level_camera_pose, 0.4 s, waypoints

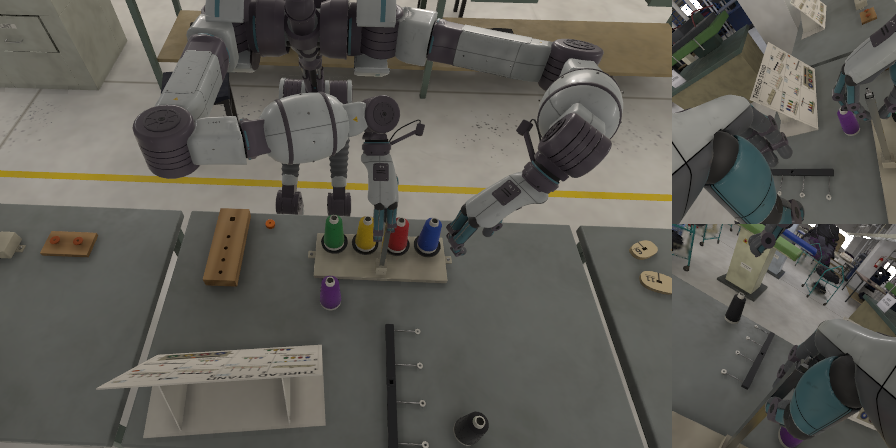R 119 837 607, 5 99 -11, -5 -11 -99, 19, tips 32 49 151, 33 78 154, 6 99 154. L 285 724 486, 0 100 -1, 89 0 45, 54, tips 22 -21 153, 34 -95 155, 9 -96 155. Base. Camera 1850, 0 81 58, 100 0 0
R530709402505599489495489401019t500500500i500500500m500500500 L571681372500600499589500545054t500500500i500500500m500500500 B500500500

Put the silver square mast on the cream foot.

R530709402505599489495489401024t499497500i499502500m500503500
